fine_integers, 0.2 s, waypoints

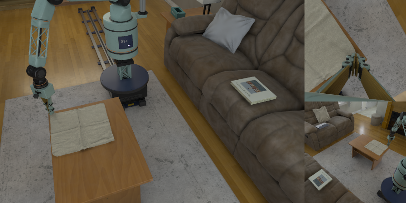R 556 -691 496, 0 0 -100, -71 -71 0, 0. Base. Camera 1946 -478 1688, -69 28 -67, 36 93 1
55635,-69081,49618,28989,-12011,24,0,0,0,0

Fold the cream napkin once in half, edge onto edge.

55623,-69115,49521,28923,-12142,13,15,-1,-1,-1
